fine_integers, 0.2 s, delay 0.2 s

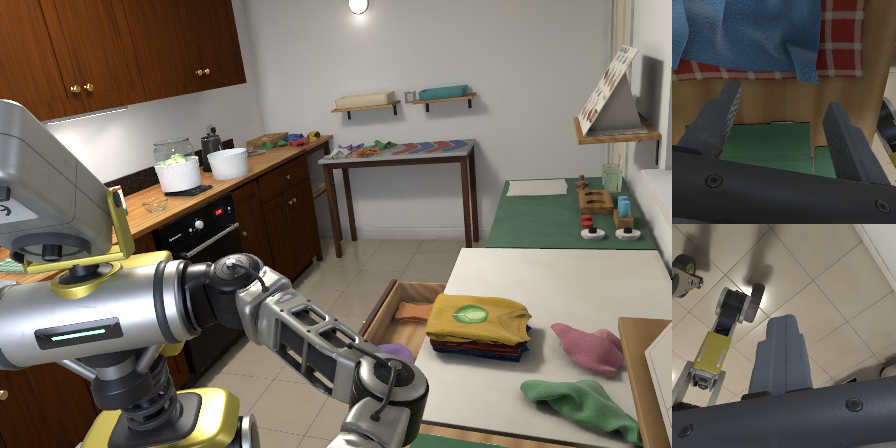R 377 -200 977, -3 0 -100, 58 -82 -2, 0. L 515 250 922, 1 0 -100, -67 -75 0, 63. Base. Camera 773 360 1501, -95 3 -31, 8 99 -14
37655,-20042,97738,-29827,-9449,432,0,51547,24958,92208,-29323,11193,-85,6281,0,0,0

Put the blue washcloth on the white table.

37647,-20039,97729,-29830,-9450,434,0,49688,23804,89662,-28787,12496,-75,5483,-25,0,0
